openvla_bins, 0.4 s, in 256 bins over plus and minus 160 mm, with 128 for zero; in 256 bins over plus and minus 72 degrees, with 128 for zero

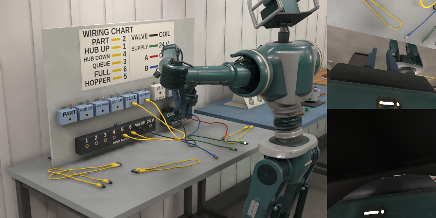R 110 36 2354, -18 89 42, 69 -20 70, 13. L 70 -23 1794, 20 98 8, 68 -20 70, 28. Base. Camera 723, -1 -97 -26

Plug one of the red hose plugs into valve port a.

135 130 123 128 128 128 1 128 128 128 128 128 128 64 128 128 128
